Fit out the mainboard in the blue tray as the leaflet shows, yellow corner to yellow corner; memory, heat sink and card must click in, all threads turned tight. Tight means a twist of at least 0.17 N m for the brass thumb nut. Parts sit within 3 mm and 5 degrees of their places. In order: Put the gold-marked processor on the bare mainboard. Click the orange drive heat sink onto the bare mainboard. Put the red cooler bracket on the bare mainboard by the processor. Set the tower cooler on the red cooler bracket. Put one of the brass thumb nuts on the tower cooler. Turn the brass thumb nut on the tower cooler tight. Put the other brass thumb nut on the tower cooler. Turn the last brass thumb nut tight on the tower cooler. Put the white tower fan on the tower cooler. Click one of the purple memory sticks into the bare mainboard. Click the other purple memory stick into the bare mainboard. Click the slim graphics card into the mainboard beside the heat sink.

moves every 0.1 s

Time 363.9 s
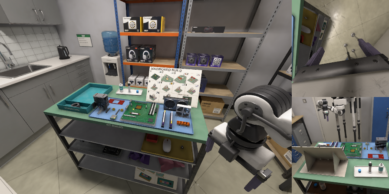C532 R557590296509600502542498409110e584553213 E526532

hold
B502500504
B509500514
B518500528
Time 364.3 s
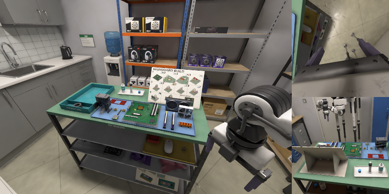C531 R557590297509600502542498409110e584554212 E526532

B527501542
B534501554
B540502562
B543502568
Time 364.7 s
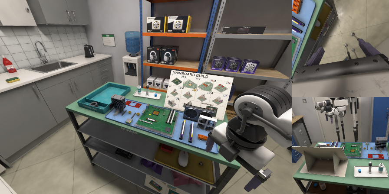C531 R557590296509600502542498409110e584553209 E526532

B544502571
B544502571
B543503567
B539502561
